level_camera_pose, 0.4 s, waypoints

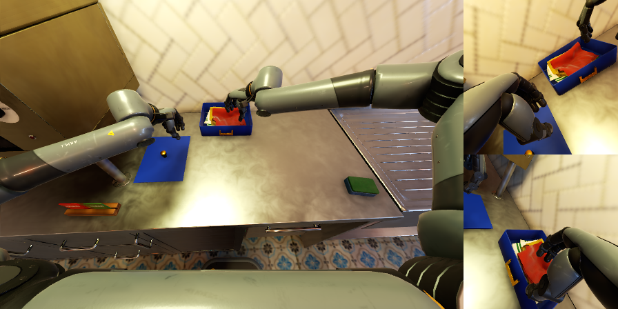R 14 401 539, -8 99 12, -63 -14 76, 52, tips 17 13 124, 27 81 125, 6 81 125, -16 82 121. L -203 409 436, 17 98 4, 0 4 -100, 30, tips 17 -23 124, 26 -70 124, 6 -70 124, -13 -40 67. Base. Head 0 52. Camera 1467, 0 78 62, 100 0 0
R504600385492599512437486576052t500500500i500500500m500500500r500500500 L449602359517598504500504400030t500500500i500500500m500500500r500500500 B500500500 E500500

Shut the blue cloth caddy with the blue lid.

R484601375490599507422488561044t500502500i500498500m500497500r500496500 L442605338525597501502500400030
